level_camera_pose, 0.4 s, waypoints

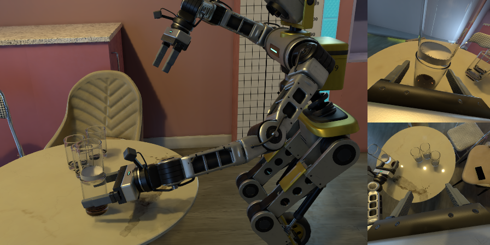R -78 259 1181, -50 84 -21, -39 0 92, 82. L -245 501 831, -97 26 1, 1 0 100, 93. Camera 1287, -1 36 93, 100 3 0
R481565545450584479461500592082 L439625458403526501501500600093

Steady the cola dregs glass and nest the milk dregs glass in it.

L460623457403526501501500600093
